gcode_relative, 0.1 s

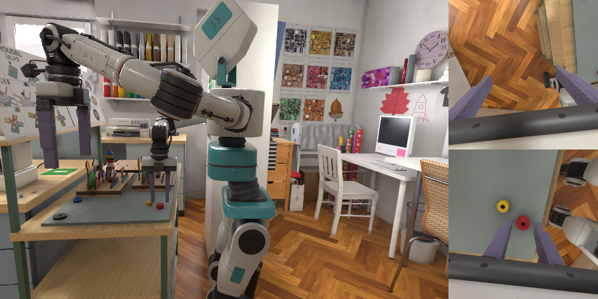R 320 75 51, 0 0 -100, -100 -10 0, 43. L 456 420 288, 0 0 -100, 0 -100 0, 128. Base. Camera 121 1007 416, -5 -98 -17, -100 4 4

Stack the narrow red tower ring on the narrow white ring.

T1 G91 G1 X-0.1 Y-0.5 Z-6.2
